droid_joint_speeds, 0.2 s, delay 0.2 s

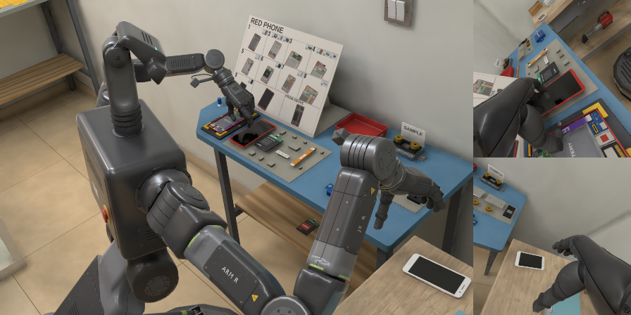R joints 52 77 -9 112 78 -94 23, 429 -425 248, 0 0 -100, 100 0 0, 96, tips 15 -12 123, 21 106 124, 4 106 125, -13 107 122, -28 104 102. L joints 64 74 -65 90 121 -66 -71, 450 356 25, 3 -8 -100, -26 96 -8, 40, tips 13 -9 115, 15 -84 116, 6 -44 74, -10 -41 65, -22 -41 58. Torso joints 224. Base. Camera -128 -988 993, 30 74 -60, 88 -45 -12

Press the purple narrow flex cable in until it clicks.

[0.00, 0.00, 0.00, 0.00, 0.00, 0.00, 0.00, 0.00, 0.000, 0.000, 0.000, 0.000, 0.000, 0.000, 0.000, 0.000, 0.000, 0.000, 0.000, 0.000, 0.000, 0.000, 0.000, 0.00, 0.00, 0.00, 0.01, -0.01, 0.00, 0.01, 0.59, 0.000, 0.000, 0.000, 0.000, 0.000, 0.000, 0.000, 0.000, 0.000, 0.000, 0.000, 0.000, 0.004, 0.006, 0.006, 0.000, 0.000, 0.000, 0.00]
